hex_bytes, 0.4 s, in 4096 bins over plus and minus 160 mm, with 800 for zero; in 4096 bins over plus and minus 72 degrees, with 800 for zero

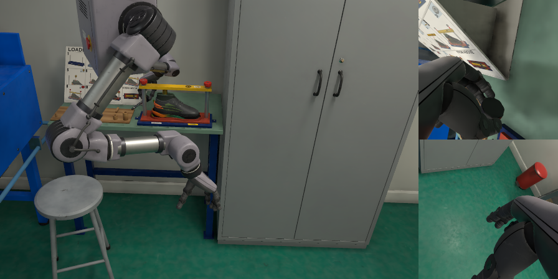R -12 809 944, -22 96 -20, 83 29 47, 96, tips 15 -12 123, 26 105 124, 5 106 125, -16 106 122, -40 102 103. L -292 841 1821, -12 89 -44, 83 -15 -53, 30, tips 15 -25 124, 23 -70 125, 5 -69 125, -12 -43 56, -28 -40 51. Base. Camera 1691, 2 51 86, 100 -4 0

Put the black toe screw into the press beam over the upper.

8008008008008008000008008008008008008008008008008008008008008008009099CF54492595F87CD8780D7D97F38008117FD8008107F5800800800800800800800800800
